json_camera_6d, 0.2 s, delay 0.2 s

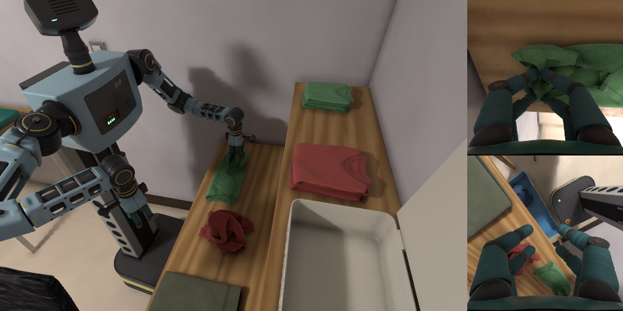R -300 195 838, 1 71 71, -70 -49 51, 33, tips 18 -24 131, 19 25 131, -19 24 131, -19 -24 131. L 18 -14 1284, 7 69 72, -25 71 -65, 0, tips 19 0 130, 19 -16 131, -19 -18 129, -19 -2 128. Base. Camera 921, -5 -74 -67
{"right": {"position": [-0.300, 0.195, 0.838], "rotation": [-0.709, 0.503, -0.493, -0.705, -0.494, 0.509], "gripper": 0.033, "thumb": [0.018, -0.024, 0.131], "index": [0.019, 0.025, 0.131], "middle": [-0.019, 0.024, 0.131], "ring": [-0.019, -0.024, 0.131]}, "left": {"position": [0.018, -0.014, 1.284], "rotation": [0.967, 0.135, -0.218, -0.248, 0.715, -0.654], "gripper": 0.000, "thumb": [0.019, 0.000, 0.130], "index": [0.019, -0.016, 0.131], "middle": [-0.019, -0.018, 0.129], "ring": [-0.019, -0.002, 0.128]}, "base": [0.000, 0.000, 0.000]}

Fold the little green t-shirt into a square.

{"right": {"position": [-0.300, 0.196, 0.838], "rotation": [-0.709, 0.504, -0.493, -0.705, -0.494, 0.509], "gripper": 0.033, "thumb": [0.018, -0.024, 0.131], "index": [0.019, 0.025, 0.131], "middle": [-0.019, 0.025, 0.131], "ring": [-0.019, -0.024, 0.131]}, "left": {"position": [0.016, -0.015, 1.279], "rotation": [0.966, 0.122, -0.230, -0.247, 0.711, -0.659], "gripper": 0.000, "thumb": [0.018, -0.024, 0.113], "index": [0.019, 0.023, 0.106], "middle": [-0.019, 0.016, 0.109], "ring": [-0.019, -0.032, 0.103]}, "base": [0.000, 0.000, 0.000]}
